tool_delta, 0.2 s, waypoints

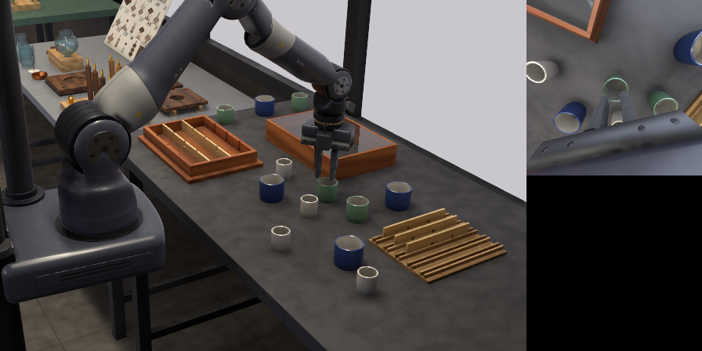R 160 717 1485, 1 100 2, 95 0 -33, 22. Base. Camera 790, 1 44 90, 100 -3 0

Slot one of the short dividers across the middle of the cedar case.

R439643499499498541500
